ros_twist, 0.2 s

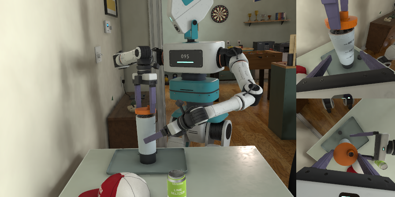R 528 -17 261, 8 4 -100, 31 95 6, 96. L 536 35 140, -5 -87 -50, -100 5 0, 118. Base. Camera 1534 699 603, -80 -55 -23, -56 83 -5

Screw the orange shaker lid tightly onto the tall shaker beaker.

right_twist: {linear: {x: 0.000, y: 0.000, z: 0.000}, angular: {x: 0.00, y: 0.00, z: 0.00}}
right_gripper: {position: 0.084}
left_twist: {linear: {x: -0.007, y: -0.146, z: -0.050}, angular: {x: 0.00, y: 0.00, z: 0.00}}
left_gripper: {position: 0.118}
cmd_vel: {linear: {x: 0.000, y: 0.000}, angular: {z: 0.00}}
